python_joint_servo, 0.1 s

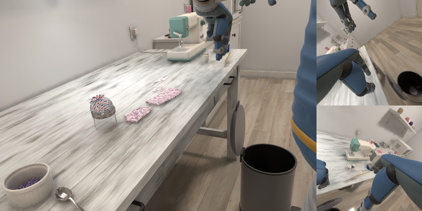R joints 139 5 10 97 -65 -12 62, 793 -226 1051, 0 0 -100, 100 0 0, 154, tips 26 -17 196, 37 167 198, 7 168 200, -22 168 194. L joints 116 7 31 94 30 8 -78, 725 -11 875, 6 -2 -100, -70 71 -6, 19, tips 27 -43 198, 28 -106 200, 11 -70 120, -18 -65 106. Torso joints 299. Camera -201 527 1113, 89 -24 -40, -30 -95 -10
right.servo_j([2.430, 0.093, 0.176, 1.691, -1.142, -0.211, 1.078])
right.gripper.move(0.154)
right.move_thumb(0.026, -0.017, 0.196)
right.move_index(0.037, 0.167, 0.198)
right.move_middle(0.007, 0.168, 0.200)
right.move_ring(-0.022, 0.168, 0.194)
left.servo_j([2.016, 0.121, 0.539, 1.639, 0.531, 0.134, -1.360])
left.gripper.move(0.019)
left.move_thumb(0.027, -0.043, 0.198)
left.move_index(0.028, -0.106, 0.200)
left.move_middle(0.011, -0.070, 0.120)
left.move_ring(-0.018, -0.065, 0.106)
torso.move(0.299)

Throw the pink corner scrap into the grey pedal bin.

left.servo_j([2.031, 0.185, 0.457, 1.555, 0.446, -0.054, -1.432])
left.move_thumb(0.027, -0.044, 0.198)
left.move_index(0.028, -0.106, 0.199)
left.move_ring(-0.018, -0.065, 0.107)
